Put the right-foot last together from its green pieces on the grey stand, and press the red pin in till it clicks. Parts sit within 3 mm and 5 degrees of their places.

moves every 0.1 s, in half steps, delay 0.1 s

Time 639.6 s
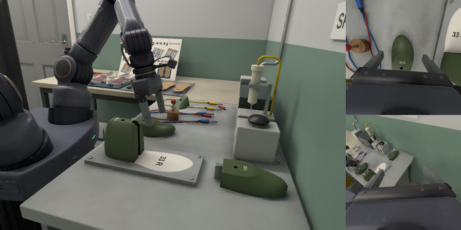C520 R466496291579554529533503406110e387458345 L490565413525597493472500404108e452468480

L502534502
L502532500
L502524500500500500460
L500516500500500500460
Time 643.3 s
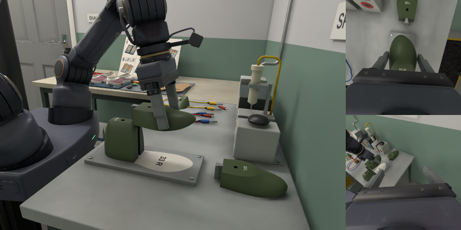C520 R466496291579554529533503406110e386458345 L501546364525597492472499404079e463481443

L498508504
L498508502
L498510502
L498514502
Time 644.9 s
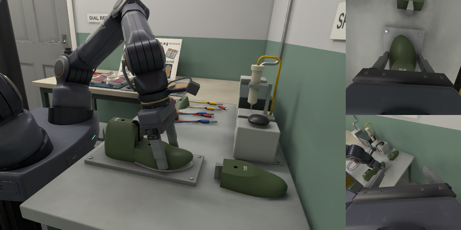C520 R466496291579554529533503406110e386458345 L501570364525597493472500404079e468487440

hold
hold
L498498502
hold
hold
L498500502500500500520
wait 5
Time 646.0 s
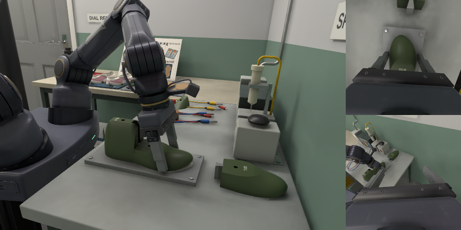C520 R466496291579554529533503406110e387458345 L501571364525597493472500404096e468487440

hold
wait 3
L498490502
L498478502
L498456508500504500500
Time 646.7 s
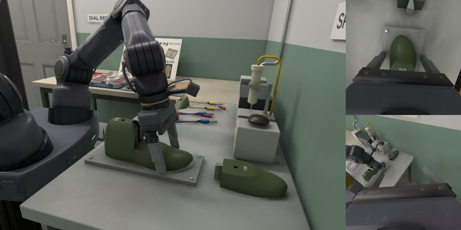C520 R466496291579554529533503406110e387458345 L501569364525597493472500404099e467487440

L501440522502510500500
L505438552506522502500
L507446580508536504500
L508464596510542503500
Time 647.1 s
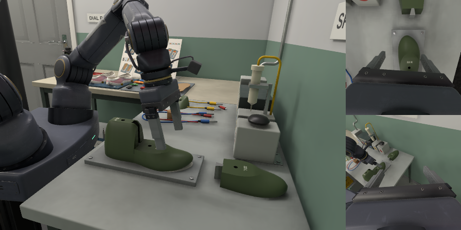C520 R466496291579554529533503406110e386458345 L502558372523597493460503408099e466483446

L510474602512546503500
L510484600512546503500
L510488600510546503500
L508492600510546503500
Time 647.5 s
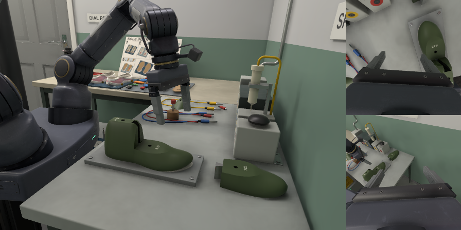C520 R466496291579554529533503406110e387458345 L505553395518598494429509430099e465478470

L508494600510548503486
L508494596508546504500
L508496596508544504500
L508496596508544504500
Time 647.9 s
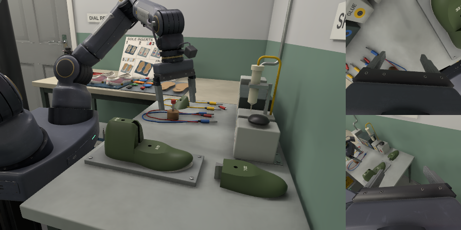C520 R466496291579554529533503406110e387458345 L507552416514599495409511459085e461477486

L508498594508544504500
L508498594506544506500
L509498590506544506500
L510500592506544504500
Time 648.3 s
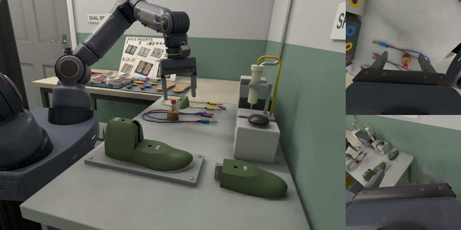C520 R466496292579554529533503406110e387458345 L509552436509599497401509492085e456478499

L507500590506544504500
L508502592504544504500
L507502590504542504500
L508504592504544504500
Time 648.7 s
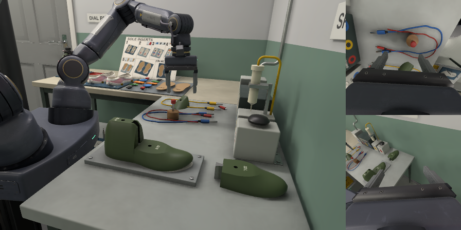C520 R466496292579554529533503406110e387458345 L511552456506600498403506524085e450479508

L509504590504544504500
L510506592504542504500
L507512590504542504500
L505524582502540506500
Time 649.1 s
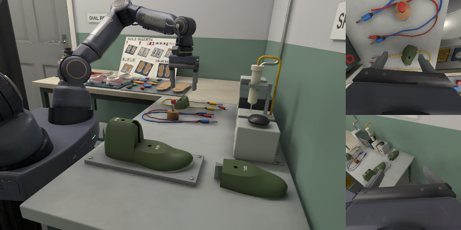C520 R466496292579554529533503406110e387458345 L514554476502600499416502554085e446482516

L504534564502532504500
L504530538502518502500
L501522514
L498512502500502500500
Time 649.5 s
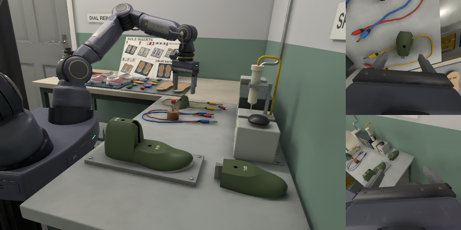C520 R467496292579554529533503406110e387458345 L515560485500600500425500566085e446485520

hold
hold
hold
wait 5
L498512498
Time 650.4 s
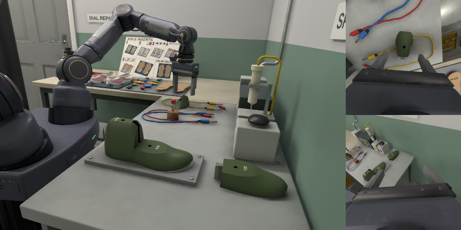C520 R466496292579554529533503406110e387458345 L515561485500600500425500566085e447486520

L498528500
L498540500
L498544500
L498542500
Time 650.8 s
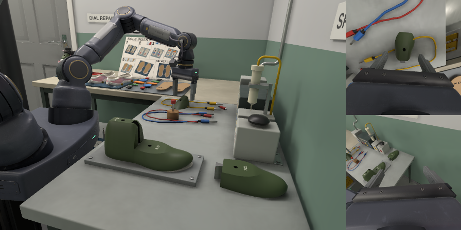C520 R467496292579554529533503406110e387458345 L515569484500600500425500567085e449489521

L498534502500500498460
L498522500500500498460
L498512500500500500460
hold
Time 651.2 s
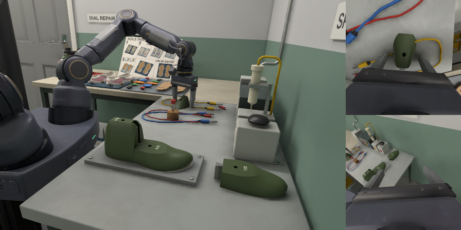C520 R466496292579554529533503406110e387458345 L514575485500600500425500566084e450491522

L500500500500500500460
L498500500500500500472
hold
hold
hold
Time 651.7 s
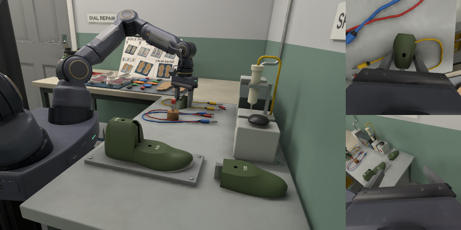C520 R466496292579554529533503406110e387458345 L515575485500600500425500566058e450491522

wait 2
L498490500
L498478500
L500454496500498500500
L497434490500496500500
L490420469500484500500
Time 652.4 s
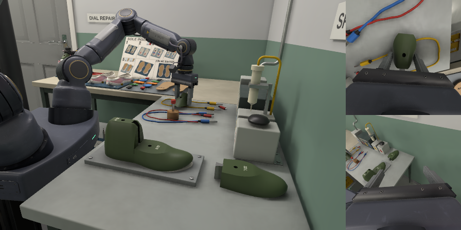C520 R467496292579554529533503406110e387458345 L514570484500600500425500566058e449489521

L485418445500472500500
L479436425502464500500
L477456417500460500500
L477470415500458500500
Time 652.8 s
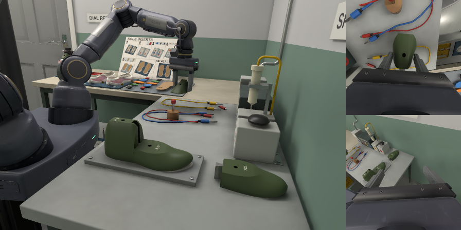C520 R466496292579554529533503406110e387458345 L512554474500600500414500551058e447481515

L477476415500456500500
L477482413500456500500
L477484411500456500500
L477486415500458500500
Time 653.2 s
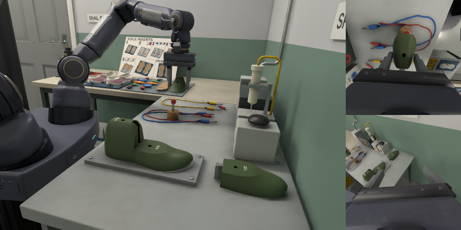C520 R467496292579554529533503406110e387458345 L507549455500600501402500521058e450477506

L477488413498456498500
L477490413498456498500
L477490411500456500500
L477490411500454500500
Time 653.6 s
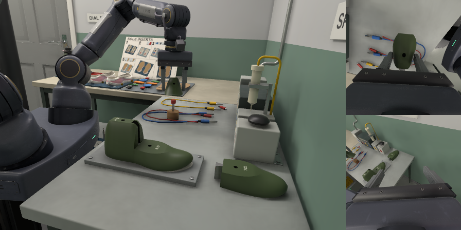C520 R466496292579554529533503406110e387458345 L502546433500600500401500485058e456475494

L475492411498454498500
L475494411498454498500
L477492411500454500500
L476494409500454500500
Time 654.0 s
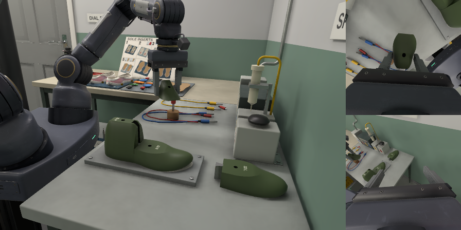C520 R466496292579554529533503406110e387458345 L497545414501600500412501452058e460475480

L474494407500454500500
L474494409498454500500
L474496407498452498500
L476498407500450498500
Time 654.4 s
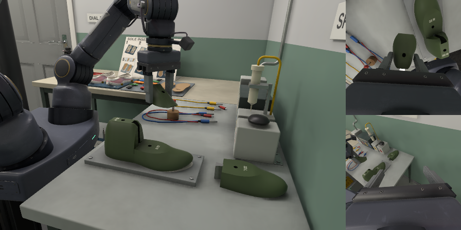C520 R466496291579554529533503406110e387458345 L491544393500600500434500425058e463476463

L476500407500452500500
L477504413498456500500
L477508425498460498500
L485512455498474498500
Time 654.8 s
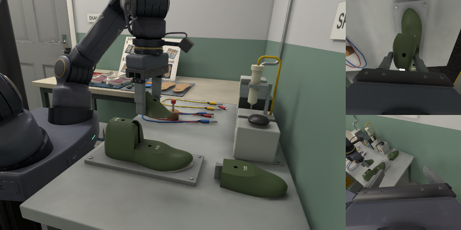C520 R466496291579554529533503406110e387458345 L487545375500600501460500408058e463478449

L493514480
L498508496500498500500
L498502502
hold
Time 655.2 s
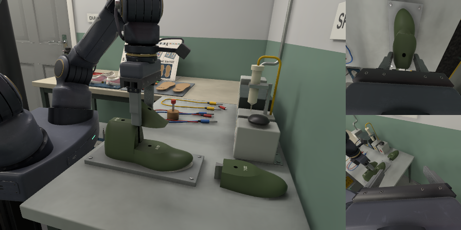C520 R466496292579554529533503406110e386458345 L485547369501600500472500404058e462480443

hold
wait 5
L498498504
hold
hold
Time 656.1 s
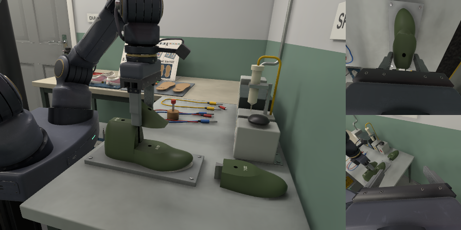C520 R466496291579554529533503406110e387458345 L485547369501600500471501404058e462480444

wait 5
L498500502
L498504502
L498508502
L500512502
L500512502
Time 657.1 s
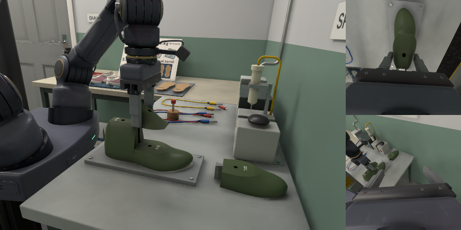C520 R466496291579554529533503406110e387458345 L485549369501600500471501404058e463480443

L498514502
L498518502
L498524502
L498528502498498500500
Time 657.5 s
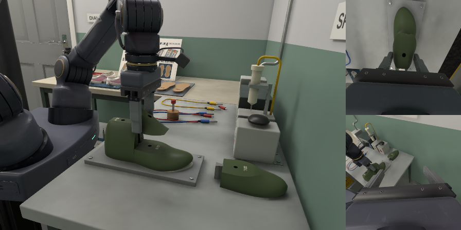C520 R466496291579554529533503406110e387458345 L485553369501600500471501404058e464482443

L498530502
L498530502
L498526502
L498520502
